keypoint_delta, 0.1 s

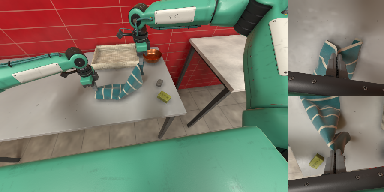R -17 347 478, 0 100 0, -16 0 99, 2. L -294 469 389, 0 100 0, -17 0 99, 2. Base. Head -9 54. Camera 549, 0 82 58, 100 0 0

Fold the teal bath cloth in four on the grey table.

R499500500500500506502499497 L492477501501500502501500502 B500500500 E500500
